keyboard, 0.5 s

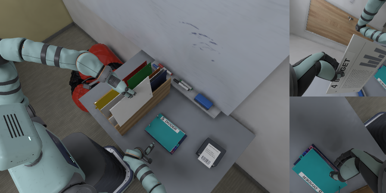R -32 1048 206, 64 35 68, -24 94 -25, 21, tips 13 23 104, 18 57 105, 3 56 105. L -102 610 322, 44 89 8, -70 29 65, 0, tips 14 -33 104, 20 -44 105, 4 -45 105. Base. Camera 1872, -7 89 45, 100 8 0

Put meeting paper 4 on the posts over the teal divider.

R> a1 L> d7 r15 s16 k2 l1
